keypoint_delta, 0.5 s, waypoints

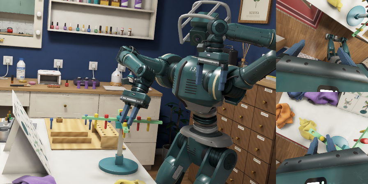R -11 367 1399, -30 86 -40, -80 1 60, 28. L 284 185 1352, 0 100 0, -54 0 84, 110. Base. Camera 603, 2 17 98, 100 -10 0

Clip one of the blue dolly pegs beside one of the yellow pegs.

R495455510502501502503501502
